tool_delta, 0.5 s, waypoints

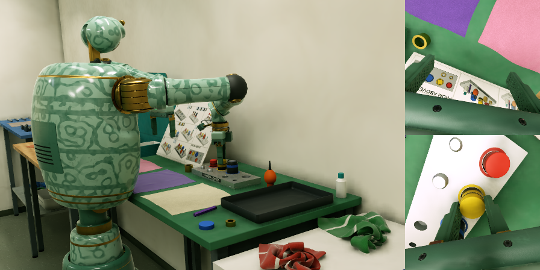R 54 426 1816, 1 100 0, 27 0 96, 35. L -185 333 1975, 1 100 0, -69 1 72, 110. Base. Camera 1336, -1 17 98, 100 5 0

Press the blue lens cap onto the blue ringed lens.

R501500499500500500515 L500500500 B500500500
